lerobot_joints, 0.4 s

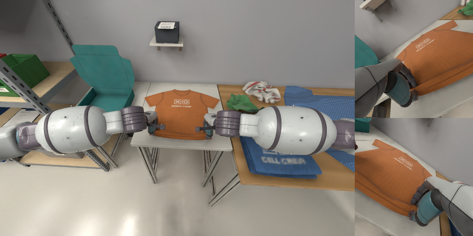R joints 96 55 -93 128 30 -76 85, 616 -156 21, 1 0 -100, 100 -4 1, 19, tips 22 40 152, 29 78 154, 6 81 154. L joints 89 52 -84 125 30 -76 77, 632 127 20, 0 0 -100, -100 4 0, 11, tips 23 -46 150, 30 -75 152, 6 -80 153. Torso joints 432. Base. Head 0 48. Camera 216 0 584, 67 0 -74, 0 -100 0
{"right_j1.pos": 96.1, "right_j2.pos": 55.1, "right_j3.pos": -93.0, "right_j4.pos": 128.2, "right_j5.pos": 29.6, "right_j6.pos": -75.8, "right_j7.pos": 85.2, "right_grip.pos": 16, "right_thumb_x.pos": 21.7, "right_thumb_y.pos": 39.6, "right_thumb_z.pos": 152.0, "right_index_x.pos": 29.4, "right_index_y.pos": 78.5, "right_index_z.pos": 154.0, "right_middle_x.pos": 6.2, "right_middle_y.pos": 80.5, "right_middle_z.pos": 153.8, "left_j1.pos": 89.4, "left_j2.pos": 51.7, "left_j3.pos": -84.4, "left_j4.pos": 125.3, "left_j5.pos": 29.9, "left_j6.pos": -76.1, "left_j7.pos": 77.1, "left_grip.pos": 9, "left_thumb_x.pos": 22.6, "left_thumb_y.pos": -45.8, "left_thumb_z.pos": 150.3, "left_index_x.pos": 29.7, "left_index_y.pos": -74.9, "left_index_z.pos": 152.5, "left_middle_x.pos": 6.2, "left_middle_y.pos": -79.6, "left_middle_z.pos": 152.9, "t1.pos": 432.4, "forward.pos": 0.0, "left.pos": 0.0, "turn_left.pos": 0.0, "pan.pos": 0.0, "tilt.pos": 48.1}

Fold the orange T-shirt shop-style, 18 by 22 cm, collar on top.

{"right_j1.pos": 96.0, "right_j2.pos": 55.0, "right_j3.pos": -93.1, "right_j4.pos": 128.0, "right_j5.pos": 29.6, "right_j6.pos": -75.8, "right_j7.pos": 85.2, "right_grip.pos": 7, "right_thumb_x.pos": 22.2, "right_thumb_y.pos": 48.7, "right_thumb_z.pos": 150.3, "right_index_x.pos": 29.7, "right_index_y.pos": 72.3, "right_index_z.pos": 152.5, "right_middle_x.pos": 6.2, "right_middle_y.pos": 75.3, "right_middle_z.pos": 153.4, "left_j1.pos": 89.4, "left_j2.pos": 51.6, "left_j3.pos": -84.5, "left_j4.pos": 125.3, "left_j5.pos": 29.8, "left_j6.pos": -76.1, "left_j7.pos": 77.1, "left_grip.pos": 6, "left_thumb_x.pos": 22.2, "left_thumb_y.pos": -47.7, "left_thumb_z.pos": 150.1, "left_index_x.pos": 29.7, "left_index_y.pos": -71.9, "left_index_z.pos": 152.4, "left_middle_x.pos": 6.2, "left_middle_y.pos": -76.0, "left_middle_z.pos": 152.9, "t1.pos": 432.3, "forward.pos": 0.0, "left.pos": 0.2, "turn_left.pos": 0.0, "pan.pos": 0.0, "tilt.pos": 48.1}
